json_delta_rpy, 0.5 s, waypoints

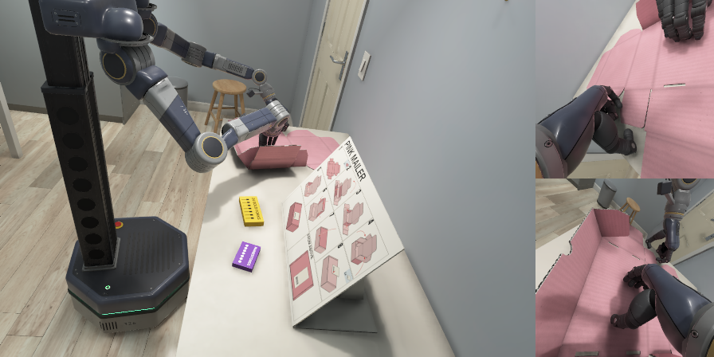R 518 -58 17, 0 -1 -100, 20 98 -1, 70, tips 15 7 124, 21 93 125, 5 89 124, -12 94 122, -27 94 108. L 634 159 -2, 7 -3 -100, -66 75 -7, 28, tips 16 -17 107, 16 -77 108, 6 -44 74, -10 -40 66, -22 -39 60. Base. Camera 178 -1123 660, 28 78 -56, 96 -24 15

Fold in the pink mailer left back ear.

{"right": {"position": {"x": -1.1, "y": -3.7, "z": -14.7}, "rotation": {"roll": -1.2, "pitch": 0.8, "yaw": 0.0}, "grip": 0.79, "thumb": {"thumb_x": 0.0, "thumb_y": -4.2, "thumb_z": 0.2}, "index": {"index_x": -0.2, "index_y": -1.3, "index_z": 0.5}, "middle": {"middle_x": -0.3, "middle_y": 3.9, "middle_z": 1.3}, "ring": {"ring_x": 0.0, "ring_y": 0.7, "ring_z": 0.1}, "little": {"little_x": -0.3, "little_y": 1.9, "little_z": -0.3}}, "left": {"position": {"x": 1.5, "y": -8.5, "z": 2.1}, "rotation": {"roll": 0.1, "pitch": 0.2, "yaw": -0.1}, "thumb": {"thumb_x": -0.1, "thumb_y": 0.0, "thumb_z": 0.0}, "index": {"index_x": 0.2, "index_y": -0.3, "index_z": -0.6}, "middle": {"middle_x": 0.0, "middle_y": 0.0, "middle_z": 0.1}, "ring": {"ring_x": 0.0, "ring_y": -0.1, "ring_z": -0.1}, "little": {"little_x": 0.3, "little_y": -0.1, "little_z": 0.0}}, "base": {"forward": 0.0, "left": -0.1, "turn_left": 0.0}}
